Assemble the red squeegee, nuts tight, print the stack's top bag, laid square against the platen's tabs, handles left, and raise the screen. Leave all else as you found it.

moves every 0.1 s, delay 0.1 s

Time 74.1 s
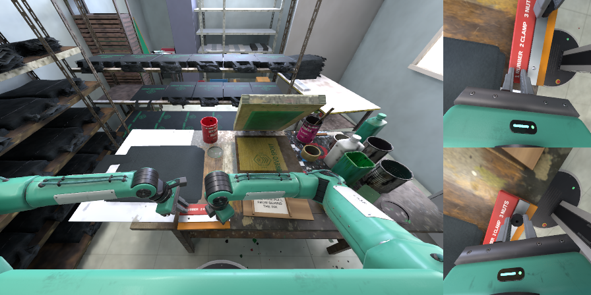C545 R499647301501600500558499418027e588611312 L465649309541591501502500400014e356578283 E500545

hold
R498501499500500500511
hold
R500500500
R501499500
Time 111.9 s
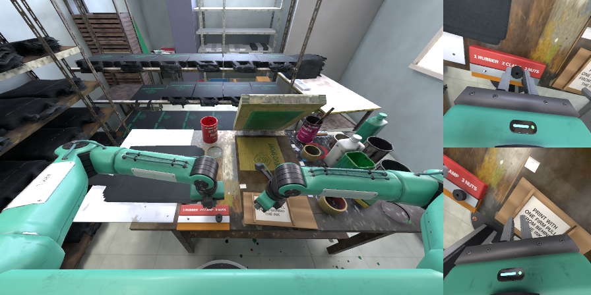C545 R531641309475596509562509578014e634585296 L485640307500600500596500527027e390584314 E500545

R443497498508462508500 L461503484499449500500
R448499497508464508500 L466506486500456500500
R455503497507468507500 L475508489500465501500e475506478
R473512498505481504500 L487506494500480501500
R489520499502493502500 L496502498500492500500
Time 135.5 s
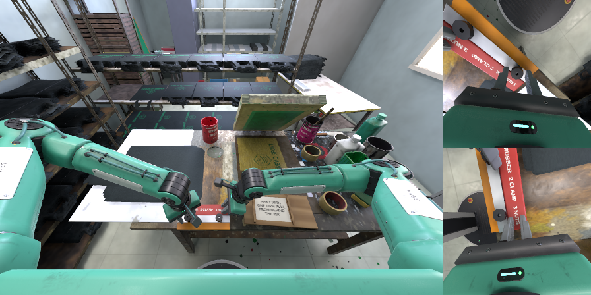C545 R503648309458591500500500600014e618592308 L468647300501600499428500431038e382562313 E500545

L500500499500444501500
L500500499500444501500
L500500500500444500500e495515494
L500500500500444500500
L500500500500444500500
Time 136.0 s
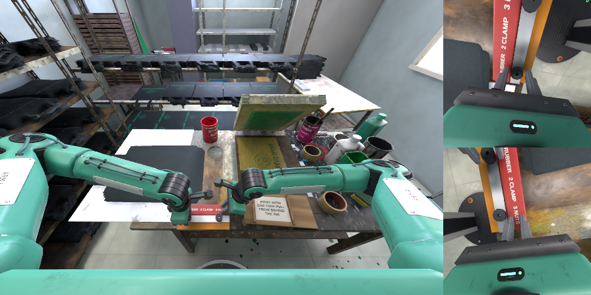C545 R503649309458591500500500600014e618592308 L468648300500600500520500402038e379571310 E500545

L500500500500444500500e496516494
L500500500500444500500
L500499500500444500500
L500500499500444500500e496516493
L500500499500445500500
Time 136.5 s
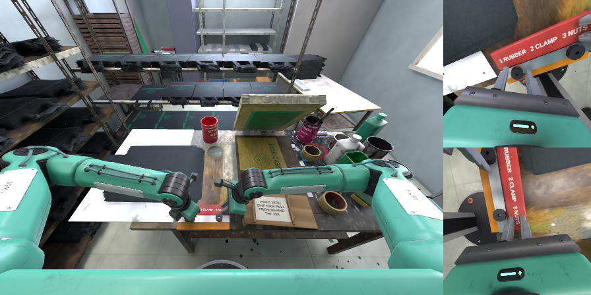C545 R503648309458591500500500600014e618592308 L468647300500600500594500465038e377580306 E500545

L501500500500445500500e497515494
L500500500500444500500
L500500500500444500500e497515493
L500500499500444500500
L500499500500444500500e499514493
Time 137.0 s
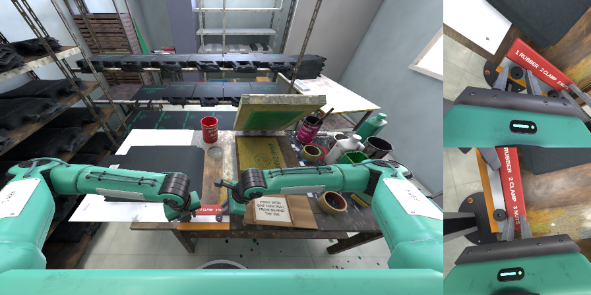C545 R503648309458591500500500600014e618592308 L468648300499600500580500560038e376588303 E500545

L500500500500456500500
L500500500500478500500
L500501499500494500500
hold
hold
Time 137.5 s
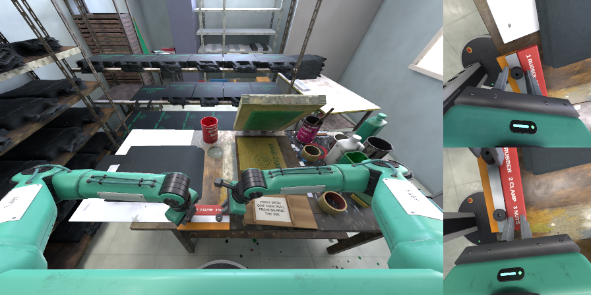C545 R503649309458591500500500600014e618592308 L468648300499600500550500587038e376592301 E500545

L501500500500500500462
hold
hold
L500499500
L500499500501504500500
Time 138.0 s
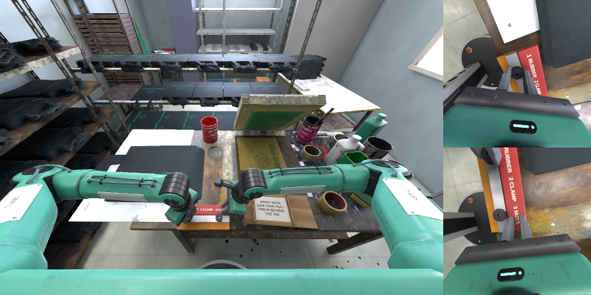C545 R503649309458591500500500600014e618592308 L468648300499600500550500587027e376592301 E500545

L500499500501523500500
L500499500500543500500e500486507
L500499500500554500500
L500499500500556499500
L500499500500556499500e501481507
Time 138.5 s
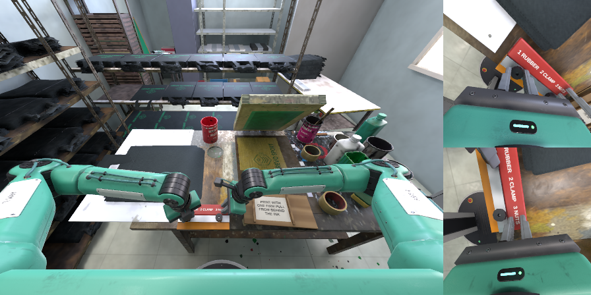C545 R503648309458591500500500600014e618592308 L468648300500600500594500533027e376586304 E500545

L501499500501556500500
L501499500501556499500
L501499500500556499500
L501499500500556500500e501483507
L501499500500556499500
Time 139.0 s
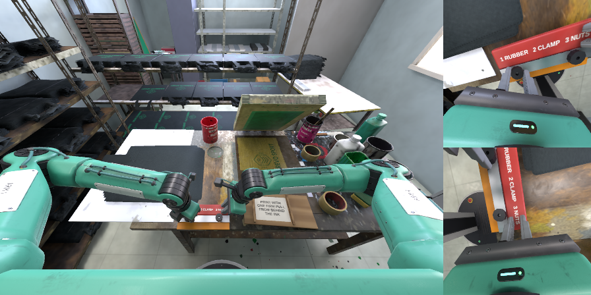C545 R503648309458591500500500600014e618592308 L468648300500600500572500430027e378577308 E500545

L501499500500556499500
L501499500500556499500e504483506
L501499499500556499500
L501499499500556499500
L501499499500555500500e506483507
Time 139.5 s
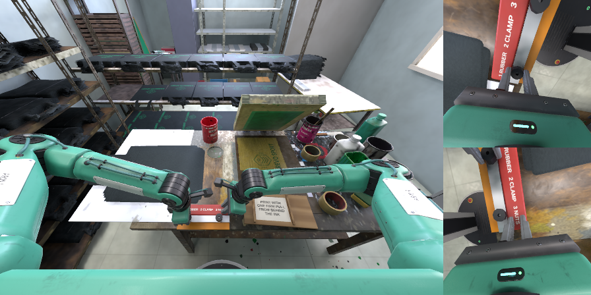C545 R503648309458591500500500600014e618592308 L468648300500600500479500402027e380569311 E500545

L501499499500556500500
L501499499500556500500
L501499499500556500500e508482507
L501499499500556500500
L501499499500556500500
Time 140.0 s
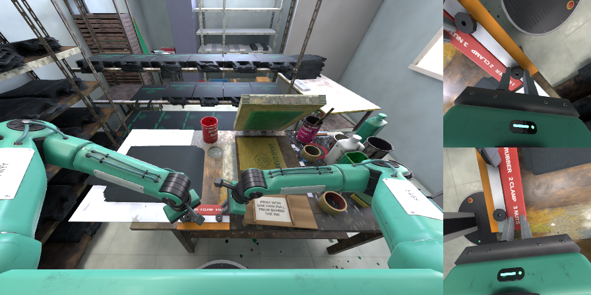C545 R503648309458591500500500600014e618592308 L468648300500600499406500465027e383560314 E500545

L501499499500556500500
L501499499500556500500e508482506
L500499499500557500500
L500499499500557500500
L500499499500556500500e510481505
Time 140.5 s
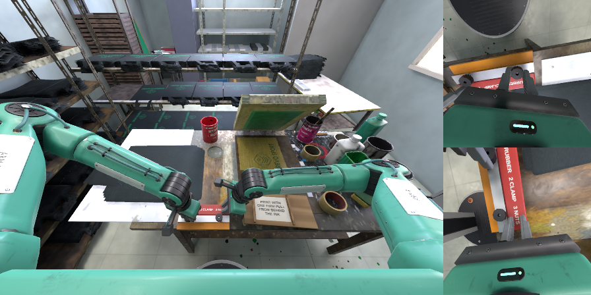C545 R503648309458591500500500600014e618592308 L468648300499600500421500561027e388551317 E500545

L500499499500556500500
L500499499500556500500
L500499499500552500500
L500499499500533500500
L500499499500513500500
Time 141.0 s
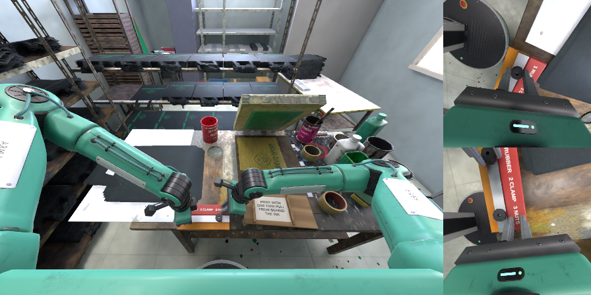C545 R503648309458591500500500600014e618592308 L468648300499600500487500599027e393543319 E500545

hold
hold
L500499499500500500511
hold
hold
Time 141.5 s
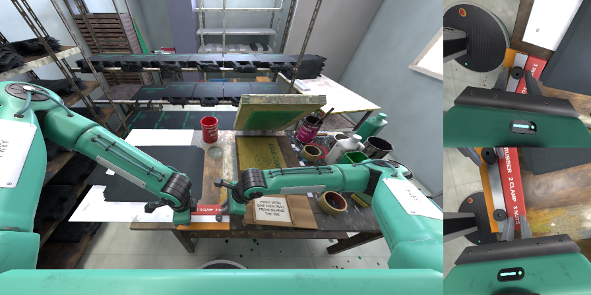C545 R503648309458591500500500600014e618592308 L469648300499600500490500599038e394542319 E500545

hold
L499500500500496500500
L499500500500477500500e494506498
L500500500500457500500
L501499500500447500500
L500499500500444500500
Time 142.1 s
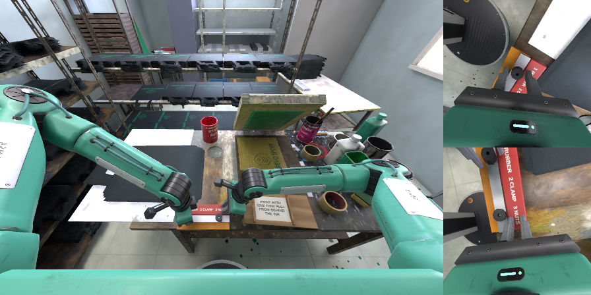C545 R503648309458591500500500600014e618592308 L468647300499600500451500587038e390547318 E500545

L500500499500444500500
L500500499500444500500e489517495
L500500500500444500500
L500500500500444500500
L500500500500444500500
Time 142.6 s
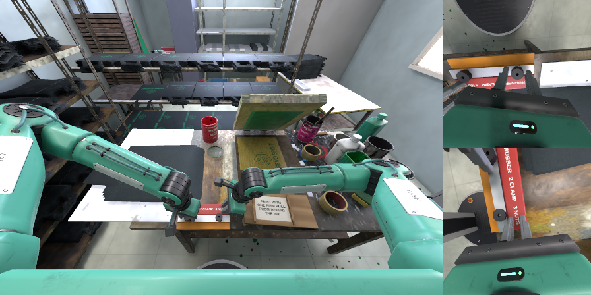C545 R503647309458591500500500600014e618592308 L468647300500600499400500504038e385556315 E500545

L500500499500444500500e494515495
L500500500500444500500
L501500500500444500500
L500500500500445500500
L500499500500444500500e496514495
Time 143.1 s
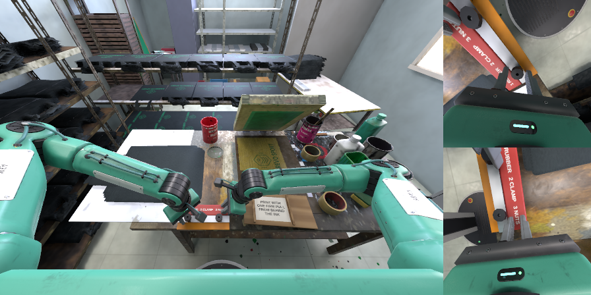C545 R503649309458591500500500600014e618592308 L469648300501600500443500418038e381566312 E500545

L500500500500444500500
L500500499500444500500
L500500499500444500500
L500500500499444500500e497515494
L500500500499444500500
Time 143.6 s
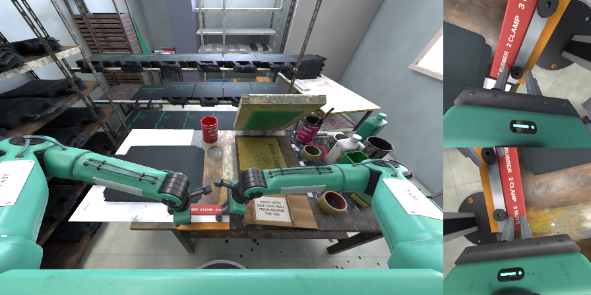C545 R503648309458591500500500600014e618592308 L469648300501600500539500408038e378574309 E500545

L500499500500444500500
L500500500500444500500
L500500500500444500500e498515494
L500500500500444500500
L500499499500444500500
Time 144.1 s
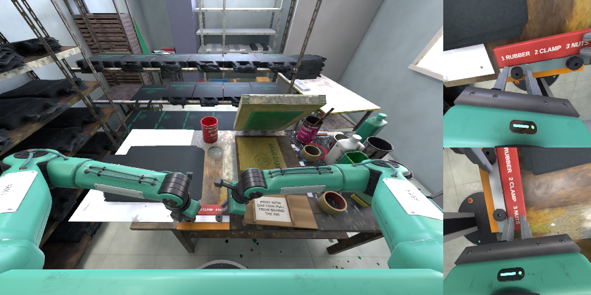C545 R503648309458591500500500600014e618592308 L468648300500600500599500484038e377582305 E500545

L500500499500444500500e499516493
L500500500500444500500
L501500500500445500500
L500500499500448500500e500514494
L500500499500466500500
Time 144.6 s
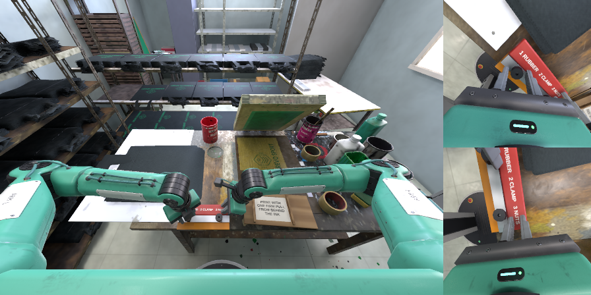C545 R503648309458591500500500600014e618592308 L468648300499600500567500575038e376591302 E500545

L500500500
L500500500500498500500
hold
L500500500500500500462
hold
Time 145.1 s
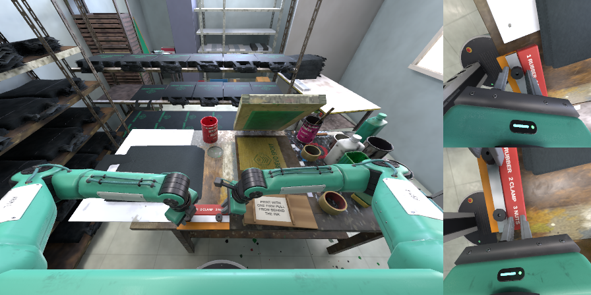C545 R503648309458591500500500600014e618592308 L468648300500600500549500587036e376591301 E500545

hold
hold
L501500500500504500500
L501500500500522500500
L501500500500541500500
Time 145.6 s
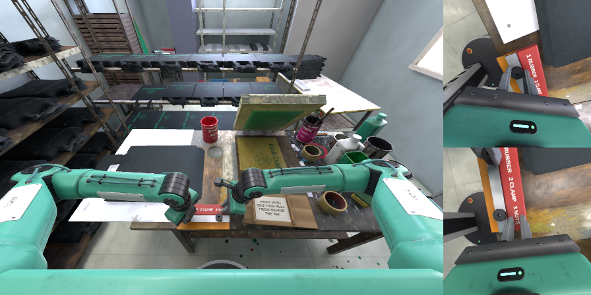C545 R503648309458591500500500600014e618592308 L468648300500600500560500580027e376590302 E500545

L501500500500552500500e500485507
L501500500500554500500
L501500500500554500500e501483508
L501500500500554500500
L501500500501554500500e503483508
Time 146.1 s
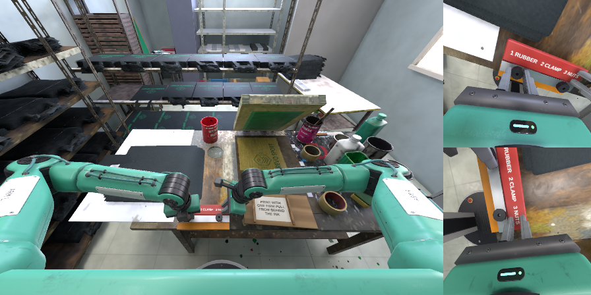C545 R503648309458591500500500600014e618592308 L468648300500600500600500498027e377583305 E500545

L501500500501554499500
L501500500500554500500
L501500500500553500500e503484507
L501500500500553500500
L501500499500554500500
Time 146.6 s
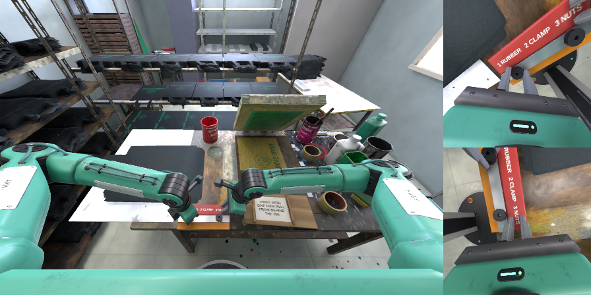C545 R503648309458591500500500600014e618592308 L468648300500600500556500417027e378574309 E500545

L501500499500554499500e504483506
L501500499500554499500
L501500499500554500500
L501500499500554500500
L501500499500554500500
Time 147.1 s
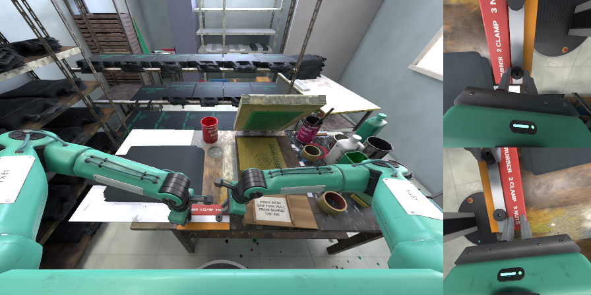C545 R503649309458591500500500600014e618592308 L468648300500600500463500407027e381566312 E500545

L501500499500554500500e507483507
L501500499500554500500
L501500499500554500500
L501500499500554499500
L500500499500554499500e509481505
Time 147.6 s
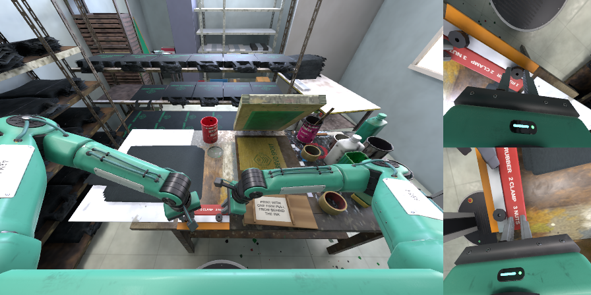C545 R503648309458591500500500600014e618592308 L468648300500600499402500478027e384558315 E500545

L500500499500554500500
L500500499500553500500
L500500499500553500500
L500500499500553500500
L500500499500554500500
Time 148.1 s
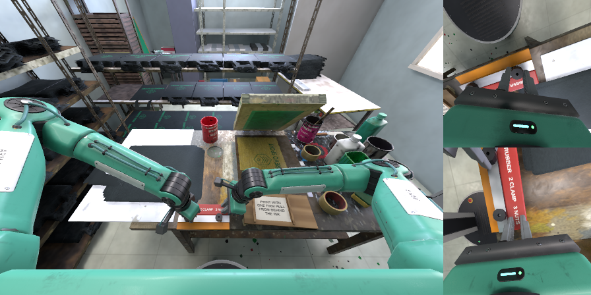C545 R503648309458591500500500600014e618592308 L468648300499600500426500567027e389548318 E500545

L500499499500551499500
L501499500500533499500
L501499499500515500500
hold
hold
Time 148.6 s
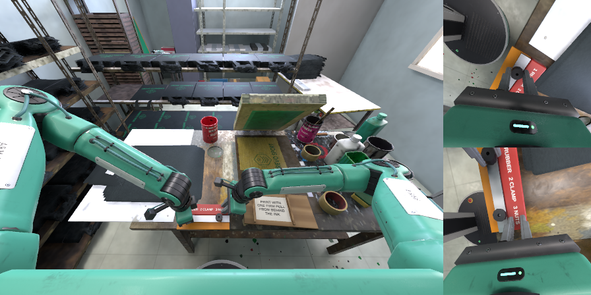C545 R503648309458591500500500600014e618592308 L468648300499600500466500594026e392544318 E500545

L501499499500501500514
hold
hold
hold
hold
hold
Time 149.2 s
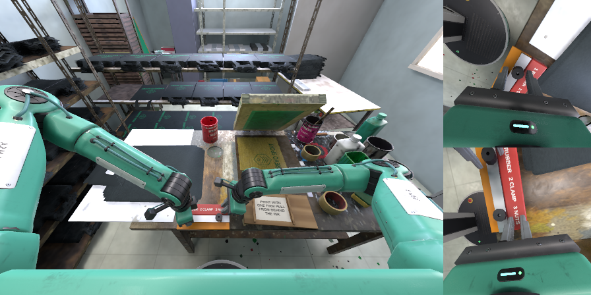C545 R503648309458591500500500600014e618592308 L469647300499600500467500594040e392544319 E500545

hold
L499500500
L499501500
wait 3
R501498499 L499488501e496489497
R499485502499500498540 L496478502500497500490e492479493
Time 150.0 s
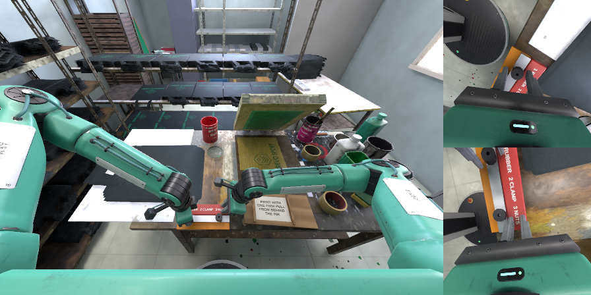C545 R503648309458591500500500600014e618592308 L468647300499600500467500594040e392543318 E500545

R492474514500500496540 L492477505498484499500
R486472528500500493540 L488483506496468499500
R480479540500500491540 L483489510494457499500
R477487545500500489540 L480494512493452499500
R476491547501500489540 L479496513493450499500e463514473
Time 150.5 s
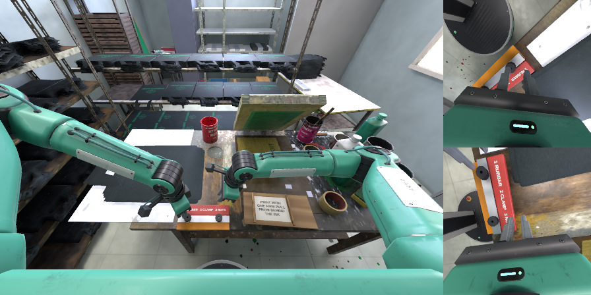C545 R497638322468595499500501600038e604583319 L462639304502600494427506568030e378540308 E500545

R477491546501500489531 L480496513494450499500e463518471
R478491546501500489500 L480495514494451499500
R478491546501499489500 L480495514494451499500
R478491547501499490500 L480495515493450499500
R478491545501500490500 L481495515493450499500e481504475
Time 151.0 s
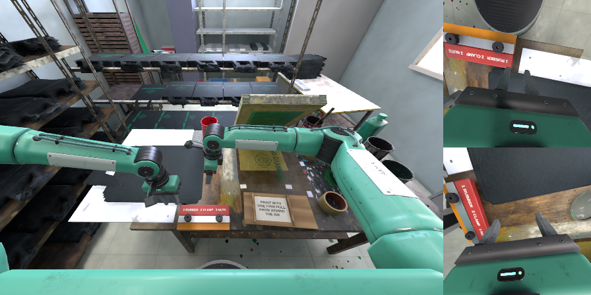C545 R484633346488599499499501600080e579574328 L452636311514598489402512483030e361547292 E500545

R482492538500500491500 L481495515493450500500e482501476
R487494529501500493500 L481495515494450500500e483501476
R494497516 L480495515494450499500e484502475
R499498505501500499500 L481495516494451499500
L482495516494453499500
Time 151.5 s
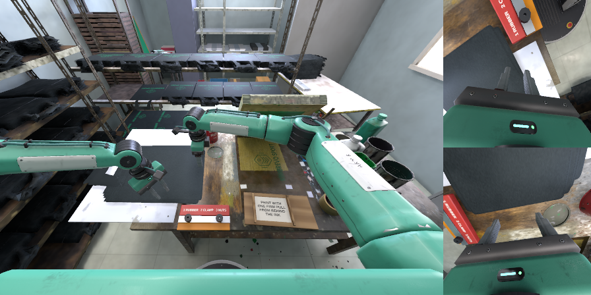C545 R477631361500600499499501600080e565570330 L440634320525597495462505408030e352547278 E500545

L484495513494459500500
L490497508496474500500
hold
hold
L501499499
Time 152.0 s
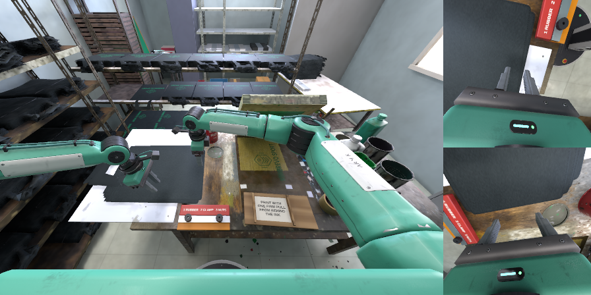C545 R477631361500600499499501600080e565570330 L435633324527596500501499400030e350549274 E500545

hold
hold
L501499498
R502499499
hold
hold
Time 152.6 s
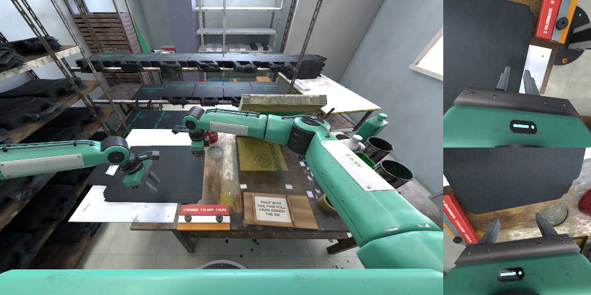C545 R477631361500600500499500600080e565570330 L435633324526596500500500400030e350549273 E500545

hold
R514499493
R529499486e530498499 L503499500500499500540
R543499479e545498496 L512500510501494500540e509497515
R549499476e551499493 L522501522501488499540e516494528
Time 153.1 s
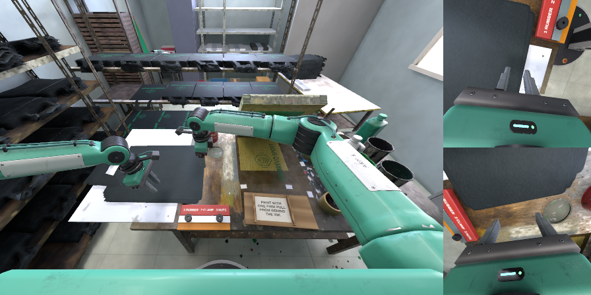C545 R485630358500600500499500600080e577569329 L436633325527596500502500400049e351548276 E500545

R553500475e554502489 L530503534501483499540
R553500475e554500486 L535505540501480499532
R552500474e551498484 L537505542501479498500
R552500474 L537505542501478498500
R553499474 L537504543502478499500
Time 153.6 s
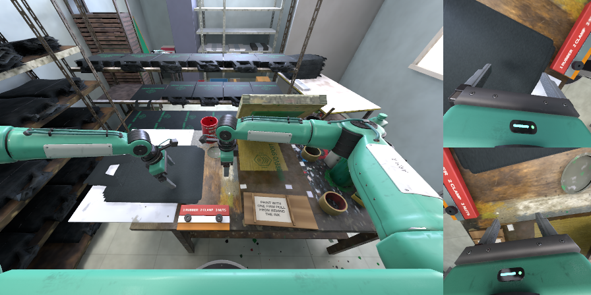C545 R511630345500600500499500600080e604568321 L452635344527596510534500406110e365546297 E500545

R552499474 L538504543502478499500
R544499478 L537504543501478498500e540504535
R533500483 L536505543501478498500e544504534
R518500491 L536505543502478498500
L536504543502478499500
